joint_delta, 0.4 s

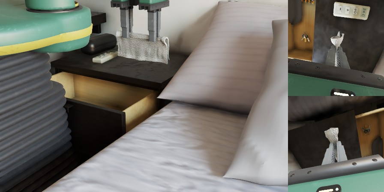R joints 15 34 9 111 -9 36 -85, 472 -250 275, 0 1 -100, -100 9 0, 9. L joints -19 56 34 76 -34 58 -36, 479 -141 275, 0 0 -100, 100 -8 0, 7. Torso joints 494. Base. Camera -659 -856 570, 81 46 -37, 49 -87 -1

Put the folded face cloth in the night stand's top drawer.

R498507499492499502501496 L500507500490500504495497 B419500500
